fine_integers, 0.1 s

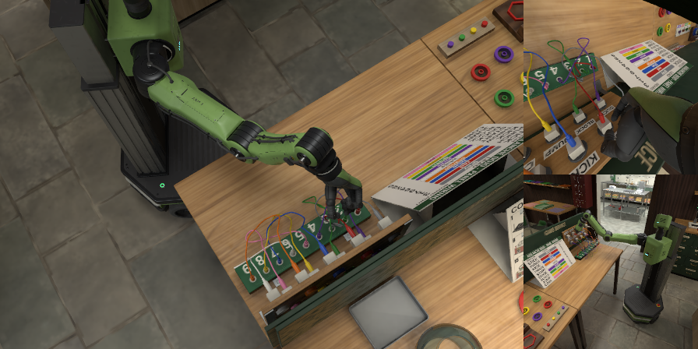R 544 -630 1101, 0 -84 -55, 72 38 -59, 9, tips 18 30 106, 18 64 107, 7 43 74, -10 40 66. Base. Camera 404 -1051 2512, -3 36 -93, 100 -6 -6
54430,-63013,110091,9653,22825,-12403,915,1770,2956,10647,1775,6434,10728,650,4308,7377,-987,3998,6604,0,0,0

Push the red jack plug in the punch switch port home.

54552,-62883,110067,9657,22818,-12444,960,1781,2961,10649,1733,6371,10732,649,4315,7395,-989,3997,6555,-1,0,11
